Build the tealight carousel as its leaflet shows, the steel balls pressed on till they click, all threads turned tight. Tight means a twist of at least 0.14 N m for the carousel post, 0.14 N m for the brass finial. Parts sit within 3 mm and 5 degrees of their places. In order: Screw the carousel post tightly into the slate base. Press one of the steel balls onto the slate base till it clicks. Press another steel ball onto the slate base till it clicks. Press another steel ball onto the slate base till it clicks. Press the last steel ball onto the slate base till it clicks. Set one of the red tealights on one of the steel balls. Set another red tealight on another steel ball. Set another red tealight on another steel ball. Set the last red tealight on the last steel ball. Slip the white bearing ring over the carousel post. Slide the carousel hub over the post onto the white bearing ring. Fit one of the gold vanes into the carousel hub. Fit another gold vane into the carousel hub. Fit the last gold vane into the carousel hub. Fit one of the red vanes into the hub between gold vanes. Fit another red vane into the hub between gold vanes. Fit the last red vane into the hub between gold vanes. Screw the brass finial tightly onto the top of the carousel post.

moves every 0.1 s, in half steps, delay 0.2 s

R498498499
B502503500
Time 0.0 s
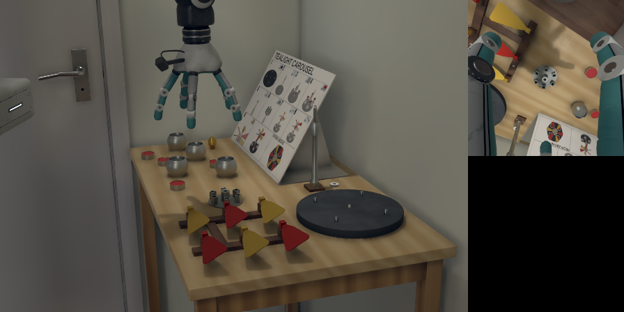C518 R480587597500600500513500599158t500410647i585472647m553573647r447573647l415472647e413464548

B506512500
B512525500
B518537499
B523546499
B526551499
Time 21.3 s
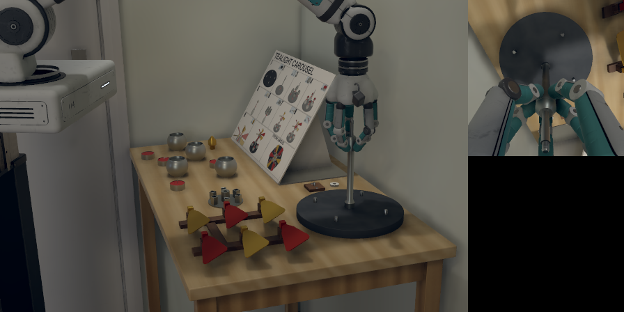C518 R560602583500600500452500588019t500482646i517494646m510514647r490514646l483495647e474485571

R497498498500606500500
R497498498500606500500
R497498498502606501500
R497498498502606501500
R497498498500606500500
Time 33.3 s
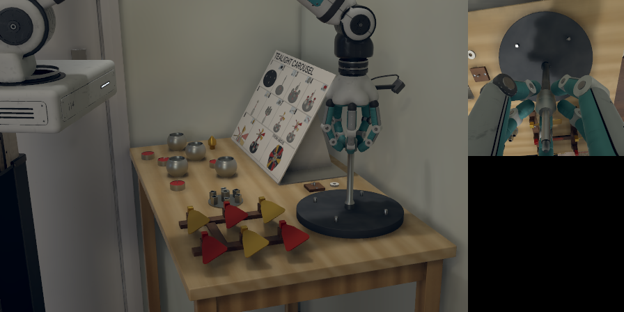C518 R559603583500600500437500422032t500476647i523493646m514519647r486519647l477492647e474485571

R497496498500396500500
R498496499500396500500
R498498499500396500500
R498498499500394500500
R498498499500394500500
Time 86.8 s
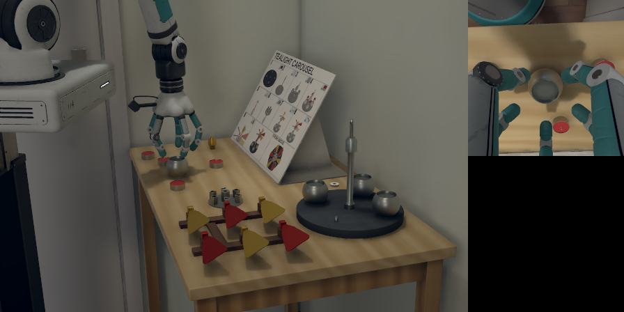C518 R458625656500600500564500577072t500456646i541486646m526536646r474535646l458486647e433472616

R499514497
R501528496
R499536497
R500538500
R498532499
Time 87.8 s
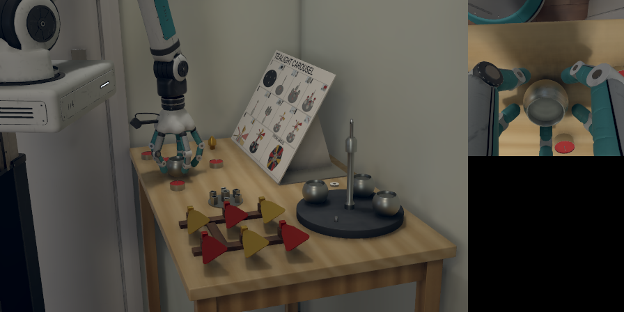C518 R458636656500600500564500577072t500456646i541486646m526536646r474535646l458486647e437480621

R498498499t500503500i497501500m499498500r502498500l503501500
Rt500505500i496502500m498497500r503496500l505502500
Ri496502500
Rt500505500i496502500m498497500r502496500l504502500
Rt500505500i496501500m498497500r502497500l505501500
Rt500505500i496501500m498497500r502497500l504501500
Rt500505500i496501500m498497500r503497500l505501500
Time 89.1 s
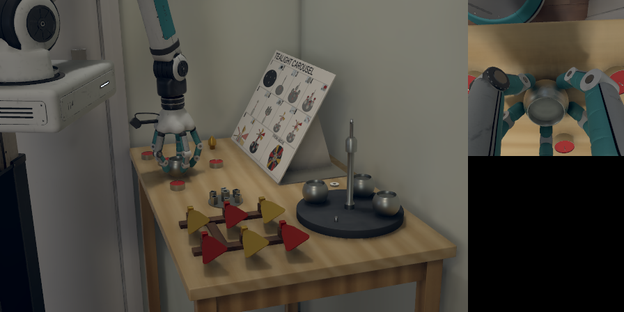C518 R458636656500600500564500577056t500465647i533489647m521529647r478530647l466489647e437480621

Rt500532482i460513473m476467474r525465473l541513472
R499488497l541513473
R503472495t500530483i461512474l540512473
R516462480500494500500
R536462454500484500500
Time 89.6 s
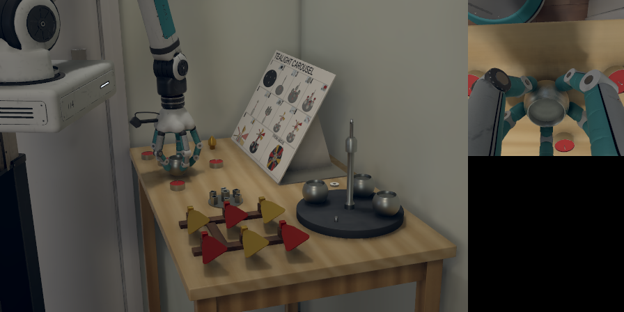C518 R459634656500600500564500577050t500469646i531490646m520527646r480528646l468491646e436478620

R554466432500476500500
R563470419500470500500
R566474414500468500500
R567478413500470500500
R567480413500470500500
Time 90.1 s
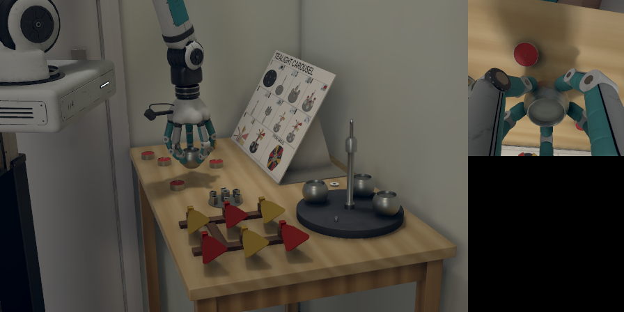C518 R473625639500600500545500589050t500469646i531490646m520527646r480528646l468491646e443470606

R567482410498468499500
R568486411498468499500
R570488412498468499500
R572488413498470499500
R570490415498470499500
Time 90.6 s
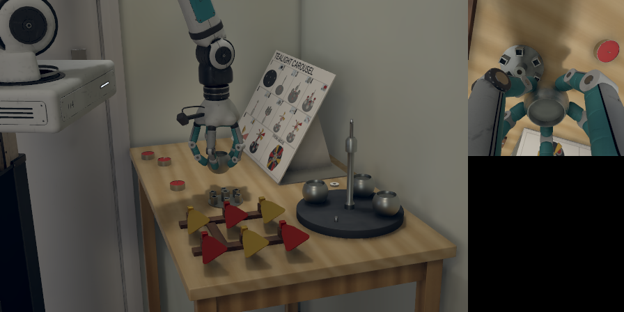C518 R492621615499600501517499599050t500469646i531490646m520527646r480528646l469491646e452468591

R572492416499468497500
R575494415498468499500
R578494418498468499500
R580496422498468499500
R581498424498470499500
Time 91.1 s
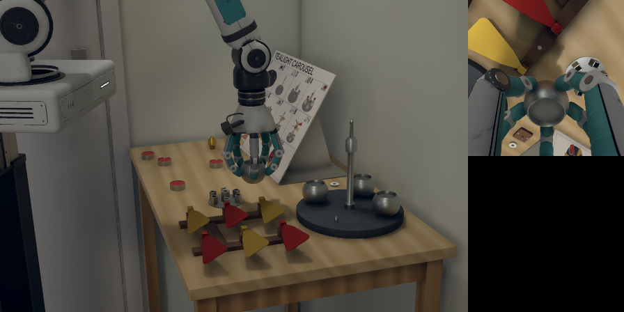C518 R510620594499600500490500600050t500469646i531490646m520527645r480528646l469491646e459469580

R584500427499470497500
R586502431501470498500
R588506435500468500500
R587510443498470499500
R582512452499474497500
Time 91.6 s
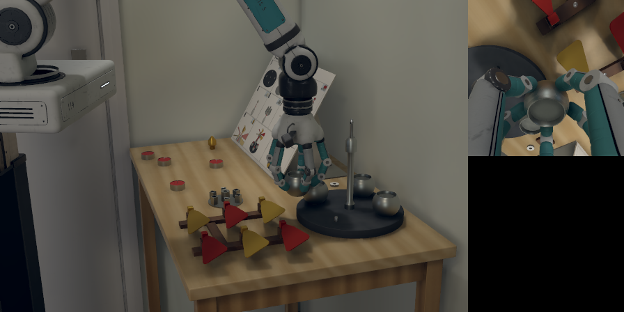C518 R536621573499600501459499591050t500469646i531490646m520527645r480528646l469491646e471480567

R561516467499482497500
R531522483
R509520494498498499500i462513474m476468476
R501508498
hold
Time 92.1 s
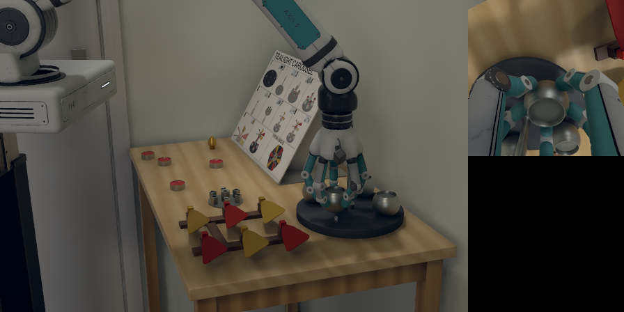C518 R550626566500600500447500585050t500469646i531490646m520527646r480528646l469491646e478491563

R498498499501500498500
hold
hold
R499506497
R501514498
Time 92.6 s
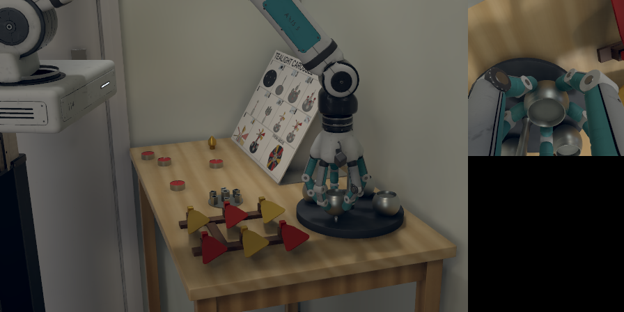C518 R550627566500600500447500585050t500469646i531491646m520528646r480528646l469491646e478491563

R501518498
R498518499
R496516499
R498514499
R498518499
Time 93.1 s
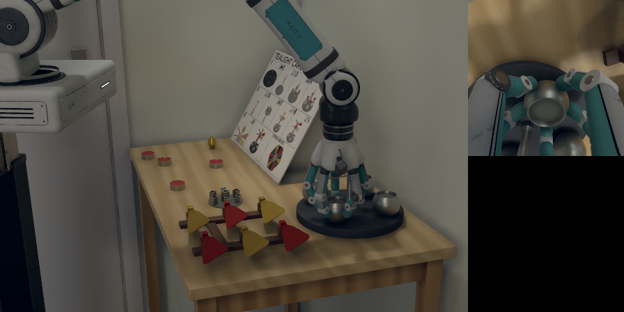C518 R550631565500600500447500585050t500469646i531491645m520528646r480528646l469491646e480494563

R497522501
R496524499
R496520499
R497508501
R497498501
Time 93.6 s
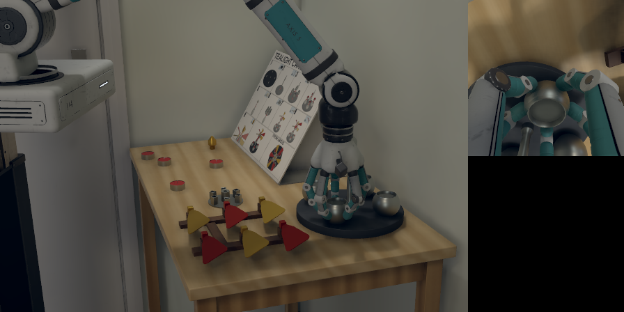C518 R550631565501600500447500585050t500469646i531491645m520528645r481528645l469491645e480495563

R497496501
hold
R497496501
hold
hold
R497492501
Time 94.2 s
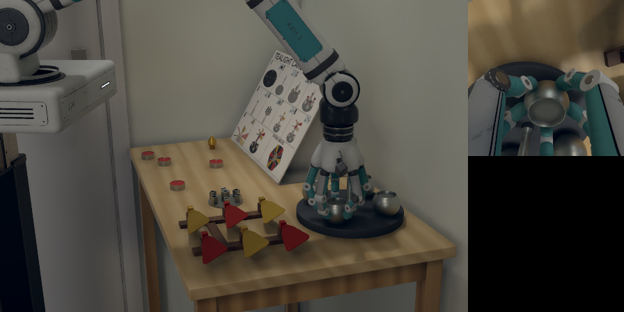C518 R550631565500600500447500585050t500469646i531491645m520528646r481528646l469491646e480494563

R497488501
hold
hold
R497482501
R497476501
R498470499
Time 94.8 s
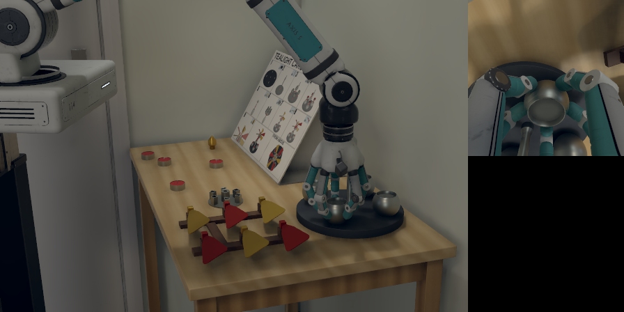C518 R550631565500600500447500585050t500469646i531491645m520528646r480528646l469491646e479494563

R499470497
hold
R499482497
hold
hold
R501488496
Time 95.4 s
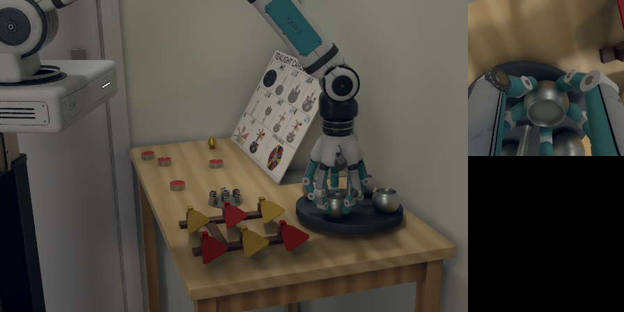C518 R550629566500600499447500585051t500469646i530491645m519528646r479529646l468491646e479492564

R499494494
R501498496
R499498497
R499498497
R498498499
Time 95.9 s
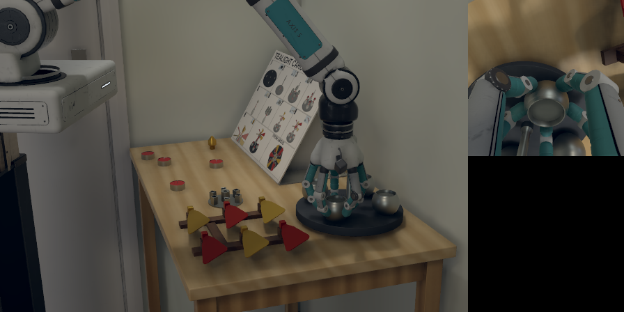C518 R550630565500600500447500585051t500469646i530491645m519528646r480529646l468491646e479493563

R500498500
R500500500
hold
hold
R500500500499498502500t500516493i478507490m487482490r513480490l522507490
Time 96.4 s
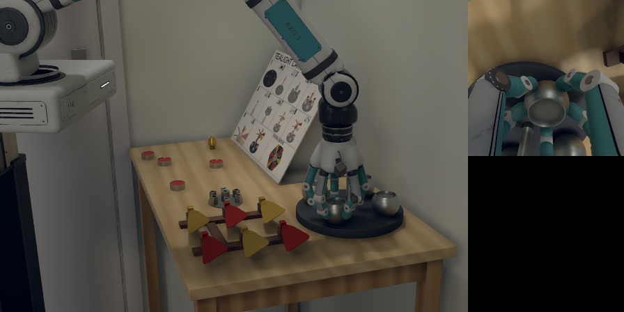C518 R550631565501600501447500585051t500469646i531491645m520528646r480528646l469491646e480494563

Rt500500501i499500500m500499500r500499500l501500500
R500500500500496500500t500499500i500499500m500500501r500501500l499500500
Rm499500500
R498502499500496500500t500500499i499500499m499500499r499500500l499500500
R498498499t500500499i499500499m499500499r499500500l499500500
